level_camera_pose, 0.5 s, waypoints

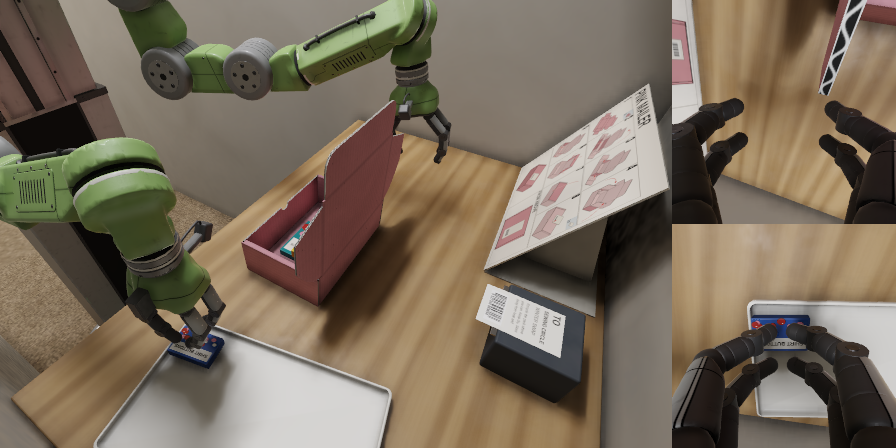R -197 453 264, 0 100 0, 96 0 -30, 7, tips 18 -13 147, 18 10 147, -18 10 147, -18 -14 147. L 184 386 643, 23 97 -8, -90 24 36, 73, tips 18 44 146, 18 -45 146, -18 -44 147, -18 44 146. Base. Camera 1318, 2 68 73, 100 -3 0
R451613316500600500596500470007t500500500i500500500m500500500r500500500 L546596411523597492410524536073t500500500i500500500m500500500r500500500 B500500500

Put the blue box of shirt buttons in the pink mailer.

R450614315500600500600500503072t500467500i500536500m500536500r500468500
